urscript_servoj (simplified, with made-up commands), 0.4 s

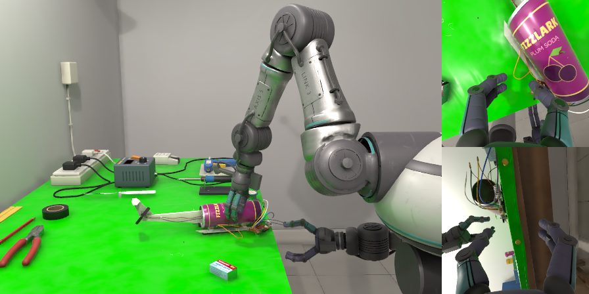R joints 50 1 79 95 -39 26 94, 226 218 -8, 27 96 -11, -8 -9 -99, 58, tips 0 -35 96, 8 34 97, -8 34 97. L joints 159 6 -35 138 11 -10 107, 217 335 60, 11 18 -98, 88 -48 1, 27, tips 0 23 96, 8 -16 97, -8 -15 97. Torso joints 188. Camera -590 365 370, 98 0 -20, 0 -100 -1
right: servoj([0.8647, 0.0214, 1.3764, 1.6613, -0.6887, 0.4551, 1.6388])
right: rq_move(77)
right: set_thumb([0.000, -0.035, 0.096])
right: set_index([0.008, 0.034, 0.097])
right: set_middle([-0.008, 0.034, 0.097])
left: servoj([2.7725, 0.1114, -0.6049, 2.4022, 0.1885, -0.1829, 1.8727])
left: rq_move(172)
left: set_thumb([0.000, 0.023, 0.096])
left: set_index([0.008, -0.016, 0.097])
left: set_middle([-0.008, -0.015, 0.097])
set_torso([0.188])

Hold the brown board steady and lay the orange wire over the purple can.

right: servoj([0.8647, 0.0205, 1.3764, 1.6602, -0.6886, 0.4549, 1.6389])
right: rq_move(76)
right: set_index([0.008, 0.035, 0.097])
right: set_middle([-0.008, 0.035, 0.097])
left: servoj([2.7523, 0.1854, -0.6253, 2.4099, 0.1366, -0.1323, 1.8032])
left: rq_move(206)
left: set_thumb([0.000, 0.015, 0.095])
left: set_index([0.008, -0.011, 0.096])
left: set_middle([-0.008, -0.012, 0.096])
